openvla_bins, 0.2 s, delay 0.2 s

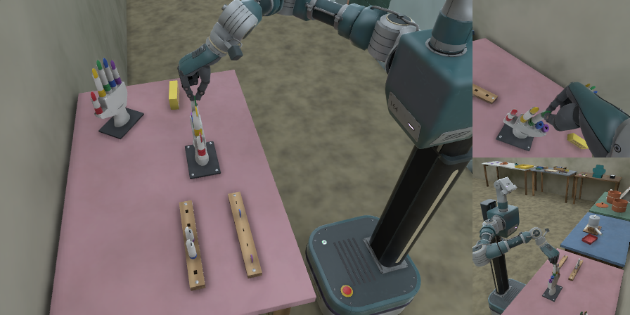R -109 -162 950, -6 71 70, -99 6 -14, 0, tips 15 40 124, 16 53 126, 7 45 63, -10 43 56, -22 41 51. Base. Camera 856, -4 -67 -74

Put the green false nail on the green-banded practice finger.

128 131 131 127 128 128 0 128 128 128 128 128 128 128 128 128 128 128 128 128 128 128 128 128 128
